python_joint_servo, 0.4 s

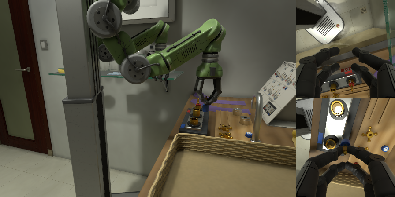R joints -9 -25 43 100 105 165 122, 382 -147 147, 1 0 -100, 99 -13 1, 2, tips 18 -9 147, 18 9 147, -18 4 146, -18 -6 146. L joints -10 -60 56 122 75 -165 -50, 244 170 190, 0 0 -100, 70 71 0, 24, tips 18 20 147, 18 -20 147, -18 -20 147, -18 20 147. Torso joints 838. Base. Camera 92 -827 345, 8 96 -26, 100 -9 -1
right.servo_j([-0.163, -0.431, 0.759, 1.745, 1.839, 2.871, 2.127])
right.gripper.move(0.002)
right.move_thumb(0.018, -0.009, 0.147)
right.move_index(0.018, 0.009, 0.147)
right.move_middle(-0.018, 0.004, 0.146)
right.move_ring(-0.018, -0.006, 0.146)
left.servo_j([-0.172, -1.046, 0.981, 2.128, 1.310, -2.878, -0.870])
left.gripper.move(0.024)
left.move_thumb(0.018, 0.020, 0.147)
left.move_index(0.018, -0.020, 0.147)
left.move_middle(-0.018, -0.020, 0.147)
left.move_ring(-0.018, 0.020, 0.147)
torso.move(0.838)
base.move(0.000, 0.000, 0.000)

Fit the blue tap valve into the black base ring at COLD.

right.servo_j([-0.176, -0.499, 0.570, 1.978, 1.881, 2.820, 2.438])
right.gripper.move(0.000)
right.move_thumb(0.018, 0.008, 0.138)
right.move_index(0.018, -0.016, 0.134)
right.move_middle(-0.018, -0.019, 0.133)
right.move_ring(-0.018, 0.016, 0.133)
left.servo_j([-0.171, -1.044, 0.980, 2.127, 1.310, -2.878, -0.870])
